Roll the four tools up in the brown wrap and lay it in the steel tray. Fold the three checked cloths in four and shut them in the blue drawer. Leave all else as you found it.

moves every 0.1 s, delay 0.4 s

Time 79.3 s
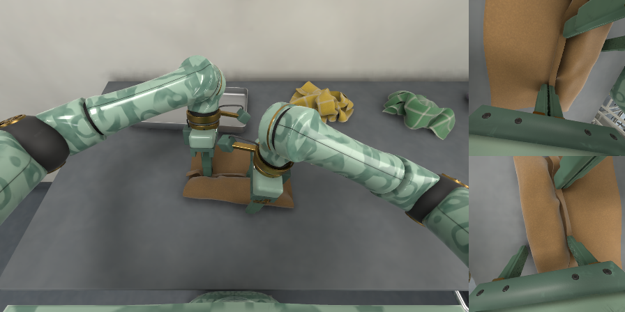C555 R509612303479598501505500600078e587585287 L484612318499593463497463407002e422565302 E500555

R500499502500500500496
R500500502
R499500503501500500496
R499500503
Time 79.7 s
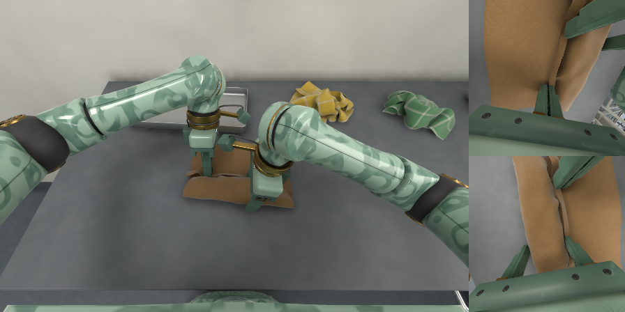C555 R509612304479598501505500600070e587585287 L484612318499593463497463407002e422565302 E500555

R500500502500500500496
hold
R500500500500500500496
hold
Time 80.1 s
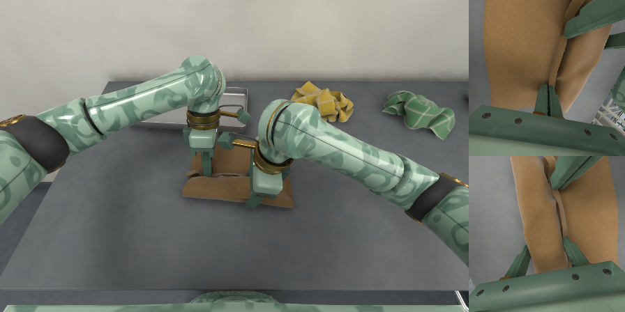C555 R509612305479598501505500600062e586584287 L484612318499593463497463407002e422565302 E500555

R500499500500500500496
R500499500
R500500500500500500496
hold
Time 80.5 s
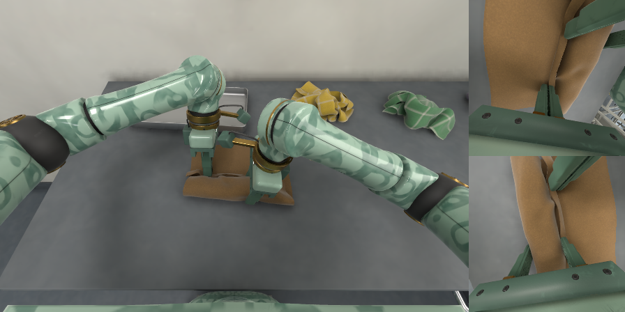C555 R509612305479598501505500600055e586584287 L484612318499593463497463407002e422565302 E500555

R500500500500500500496
hold
R500500499500500500496
hold
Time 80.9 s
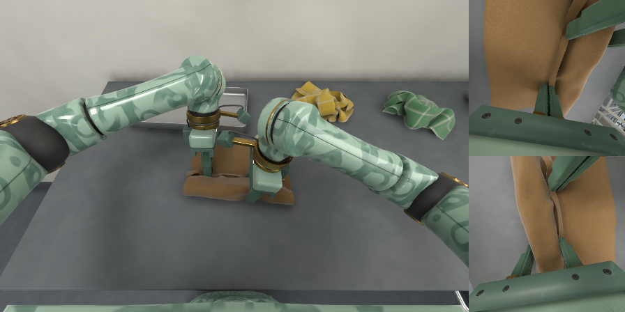C555 R509612306479598501505500600048e586584287 L484612318499593463497463407002e422565302 E500555

hold
hold
R500500500500500500496
hold
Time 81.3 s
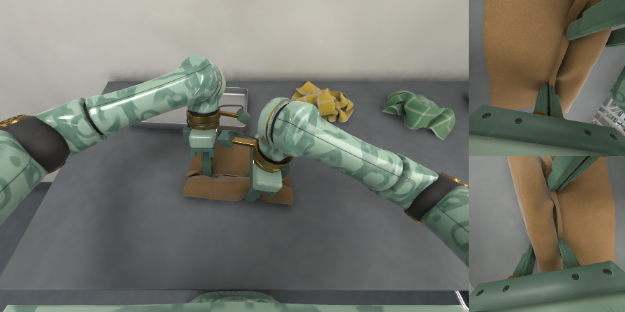C555 R509612306479598501505500600043e586584287 L484612318499593463497463407002e422565302 E500555

hold
hold
hold
hold
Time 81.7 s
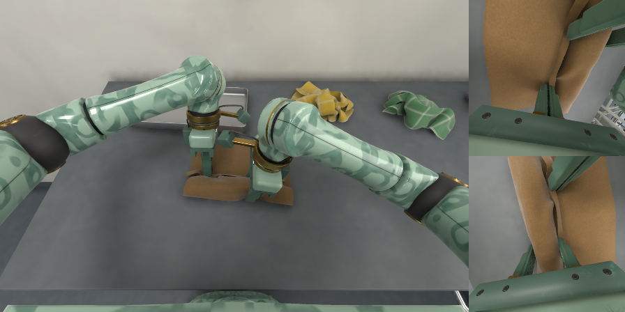C555 R509612306479598501505500600043e586584287 L484612318499593463497463407002e422565302 E500555

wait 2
L500498503500500500512
L500496506500500500524
L499496507
L500496507500500500504
L500489508
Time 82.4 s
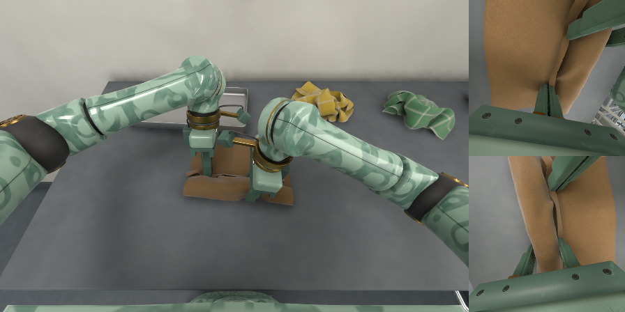C555 R509612306479598501505500600043e586584287 L484612318499593463497463407002e422565302 E500555

L500482508501500500507
L498481505507500499500
R500499499499500500500 L497484501514500498506
R500498499494500500500 L496486497517500497500
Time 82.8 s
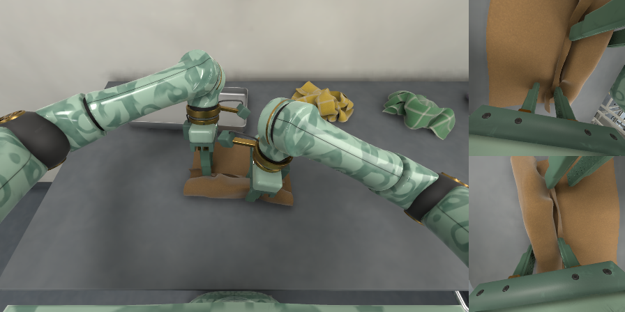C555 R509612306479598501505500600043e586584287 L484610320499593462497462407030e423563303 E500555

R500497500489500500500 L496487494517501497507
R500495500486500501500 L498489492516501498500e484504493
R499494500485500501506 L499492490516501498507
R500495500485500501506 L500494488517500498500
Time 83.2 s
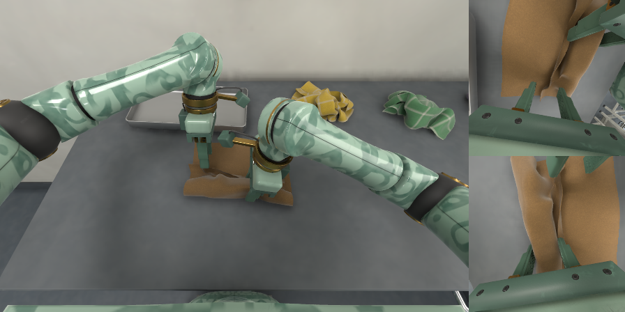C555 R509612306479598500505501600043e586584287 L484604322501596472497472404043e420559304 E500555

R500495501485500501506e495494507 L500495487517500498506
R500496501485500501506 L500496487517501498500
R500496501485500501506 L501496487516501498507
R500495501485500501506 L501496487516501498500
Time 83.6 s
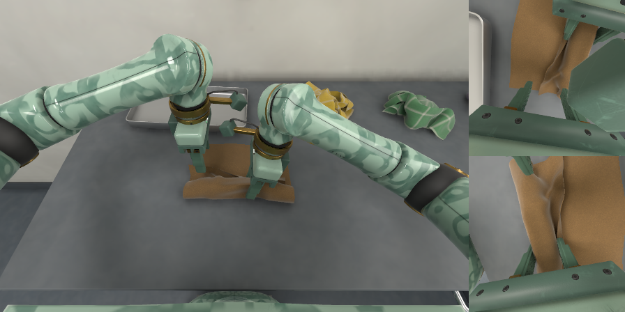C555 R509611306478596482505519598040e586581290 L483599320504600496495496400057e413560301 E500555

R500495501485500501506 L501495487517501498506
R500496502485500500506 L501495486517501498500
R500496502486500501506 L501496487515501497500e501506497
R500496502486501501506 L501497492509500498500e501506498
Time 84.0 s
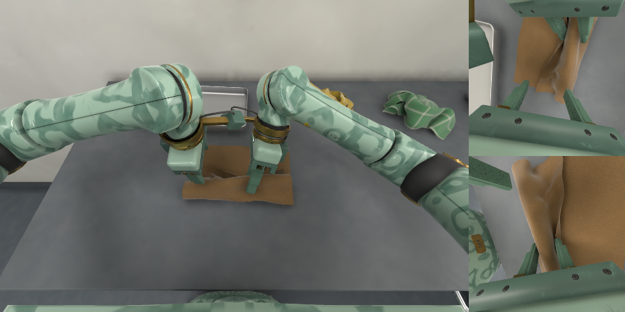C555 R509609306477590462504540591032e584578293 L483597314507598521495521402070e409562299 E500555

R500497502485501501506
R500497503485500501506 L500499499501500500500
R500497503487500501500 L500500499
R500497501492500500500
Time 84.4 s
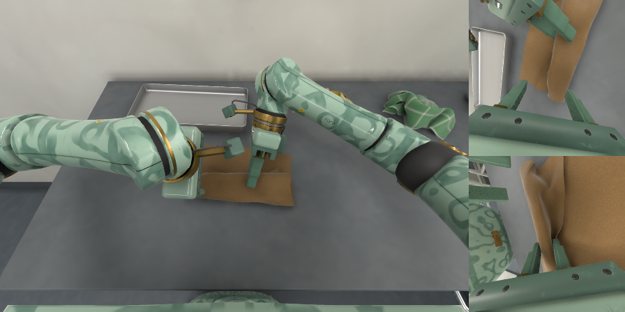C555 R509608307477579443504559581025e581574296 L483595309511589543495544410076e408563298 E500555

hold
hold
hold
hold
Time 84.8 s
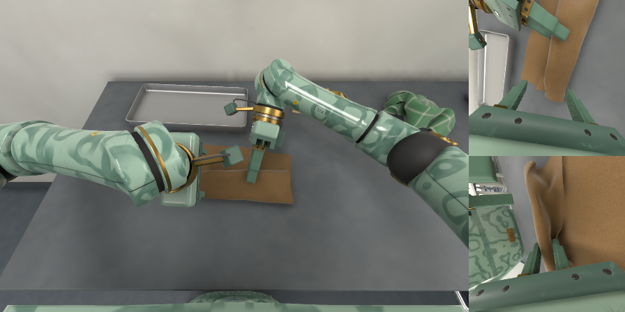C555 R509606308475565428503575566023e577571299 L483595308511588546496547412076e409564298 E500555

hold
R500500499499500500500
hold
R500500499
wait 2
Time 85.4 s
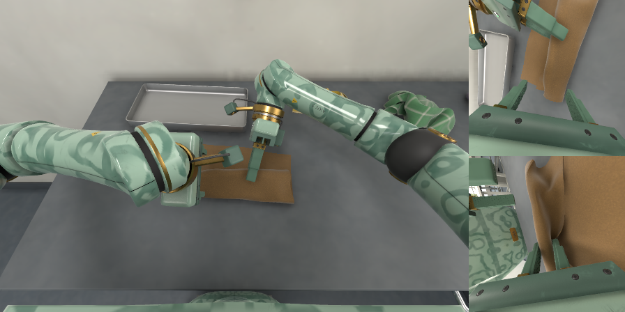C555 R509606308475563427503576565023e576571299 L483595308511588546496547412076e409564298 E500555

R500500499 L494501500496501495504
L488502500492503490507
L484502500490504487500
L484501501490503487504
L485501501490503487500
